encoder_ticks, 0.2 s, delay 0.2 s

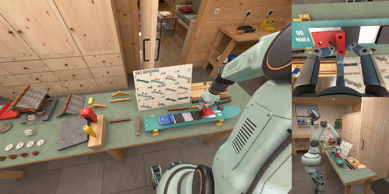R joints 31 16 117 4 43 -92, 342 -213 124, -4 1 -100, 52 85 -2, 15, tips 0 -15 145, 17 9 146, -11 6 145. Torso joints 283. Base. Head -9 52. Camera 47 199 678, 61 -9 -78, -15 -99 0
2398,2231,3376,2096,2540,998,15,0,-15,145,17,9,146,-11,6,145,283,0,0,2048,1950,2635

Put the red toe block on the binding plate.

2430,2254,3354,2093,2543,991,1,2,4,134,-8,-9,127,6,-2,136,283,0,0,2048,1951,2635
